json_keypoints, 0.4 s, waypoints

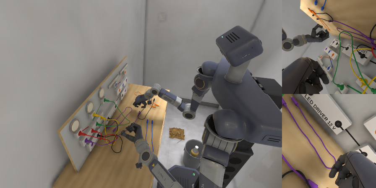R 490 -284 53, 0 -14 -99, 100 3 0, 11, tips 17 29 107, 18 65 108, 6 43 74, -10 41 66, -21 40 59. L 503 83 209, 95 -29 11, 25 93 29, 11, tips 17 -28 106, 18 -65 108, 6 -44 74, -10 -40 66, -21 -39 60. Base. Camera 302 626 878, 16 -79 -59, -98 -21 2
{"right": {"points": [489.6, -266.6, 172.2, 474.5, -284.1, 53.5, 505.0, -283.1, 53.4], "thumb": [17.0, 28.7, 106.7], "index": [17.7, 65.3, 107.7], "middle": [6.4, 43.1, 73.8], "ring": [-9.7, 40.6, 65.5], "little": [-21.5, 39.5, 59.3]}, "left": {"points": [389.1, 117.9, 195.6, 507.0, 97.6, 213.5, 499.2, 68.6, 204.5], "thumb": [17.2, -27.8, 106.1], "index": [17.5, -64.9, 107.5], "middle": [6.3, -43.5, 74.4], "ring": [-10.1, -39.9, 65.9], "little": [-20.9, -39.2, 59.6]}, "base": [0.0, 0.0, 0.000]}

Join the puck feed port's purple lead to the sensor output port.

{"right": {"points": [489.6, -266.8, 172.3, 474.5, -284.3, 53.5, 505.3, -283.3, 53.4], "thumb": [17.9, 28.7, 106.7], "index": [17.7, 65.2, 107.7], "middle": [6.4, 44.0, 73.1], "ring": [-9.8, 40.6, 65.5], "little": [-21.2, 39.5, 58.7]}, "left": {"points": [363.0, 88.3, 208.2, 479.9, 66.6, 231.2, 470.1, 36.7, 231.0], "thumb": [17.6, -27.9, 106.7], "index": [17.3, -65.3, 107.7], "middle": [6.3, -43.5, 74.3], "ring": [-10.1, -40.9, 65.9], "little": [-21.1, -39.2, 59.6]}}
